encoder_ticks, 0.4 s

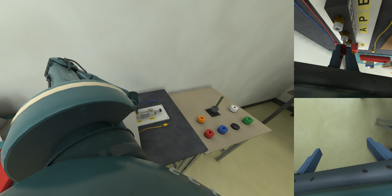R joints 108 -5 78 109 68 96 73, 275 -512 358, 0 0 -100, 0 100 0, 110. L joints 81 100 -120 124 -123 102 -12, 131 528 106, -51 49 -70, -70 -72 0, 13. Torso joints 489. Base. Head 55 41. Camera 78 68 586, 44 62 -65, 82 -57 0
3281,1990,2937,3287,2824,3143,2880,110,2965,3181,685,3460,653,3208,1915,13,489,0,0,2048,2674,2510

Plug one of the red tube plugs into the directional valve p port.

3281,1987,2936,3288,2823,3144,2881,110,2963,3177,685,3448,655,3199,1910,0,489,0,0,2048,2673,2510
